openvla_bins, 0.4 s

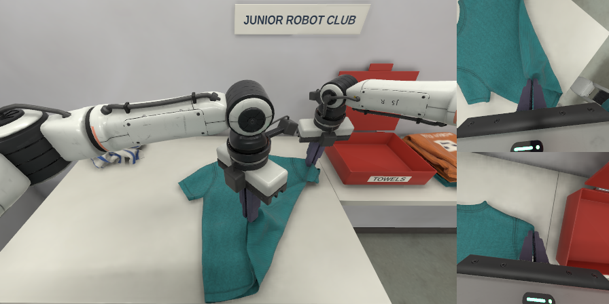R 266 31 641, 7 64 76, 100 -5 -5, 4. L 49 136 439, 8 76 64, 64 45 -62, 4. Base. Head 0 40. Camera 1248, 0 -76 -64

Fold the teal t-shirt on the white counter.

128 128 128 128 128 128 11 161 133 106 120 107 86 6 128 128 128 128 128
